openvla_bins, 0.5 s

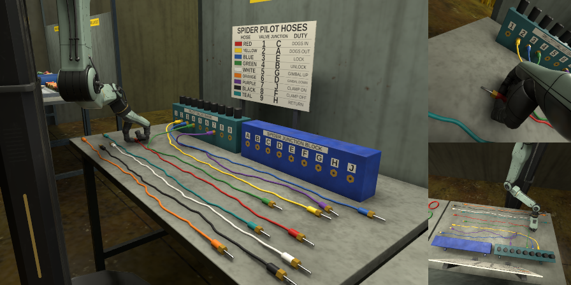R -344 0 1435, -12 92 37, 82 -11 55, 6, tips 22 37 128, 24 72 131, 7 52 89, -13 49 79. Base. Camera 415, 0 -96 -29

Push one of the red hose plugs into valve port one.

128 128 128 128 128 128 0 129 135 126 130 122 125 129 128 123 128 129 122 128 128 128
